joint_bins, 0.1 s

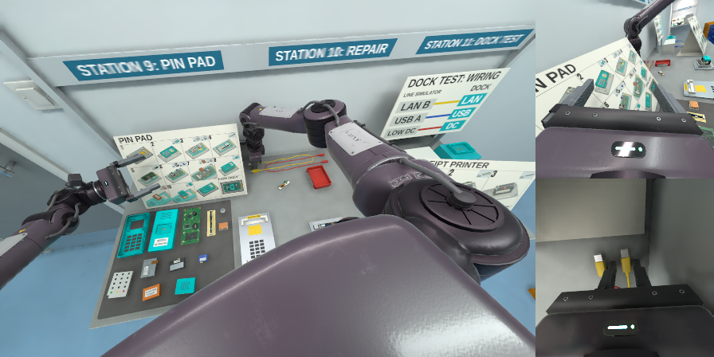R joints 74 25 -102 44 -62 2 -139, 618 -263 14, 7 1 -100, 94 -34 6, 30. L joints 66 41 -98 57 13 67 -123, 621 123 212, 9 -99 -7, -96 -7 -28, 110. Torso joints 791. Base. Camera 118 -37 691, 48 -29 -83, -51 -86 0

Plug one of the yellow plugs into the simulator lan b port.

128 127 128 127 128 128 128 1 128 128 128 128 128 128 128 255 128 128 128 128
